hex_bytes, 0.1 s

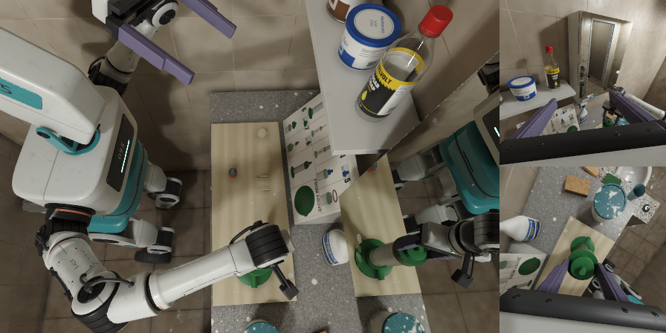R 46 776 63, 0 100 0, -91 0 -41, 68. L -55 379 357, 82 32 -47, -43 -19 -88, 128. Base. Camera 1048, 3 93 37, 100 -3 0

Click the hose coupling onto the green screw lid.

8018007B1800800800781800800800800800800000800800800
